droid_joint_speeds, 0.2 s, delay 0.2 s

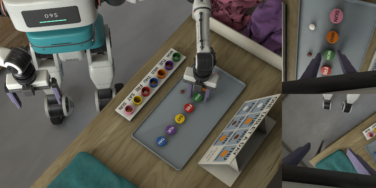R joints 120 17 -96 79 -62 98 -118, 465 -57 282, 0 0 -100, 0 100 0, 128. L joints 68 89 -77 96 88 -80 -19, 373 534 24, 0 0 -100, 44 90 0, 56. Torso joints 313. Base. Camera 1179 257 1562, -48 3 -88, 11 99 -3

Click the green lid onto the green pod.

[0.00, 0.00, 0.00, 0.00, 0.00, 0.00, 0.00, 0.00, 0.00, 0.00, 0.00, 0.00, 0.00, 0.00, 0.00, 0.79, 0.000, 0.000, 0.000, 0.00]
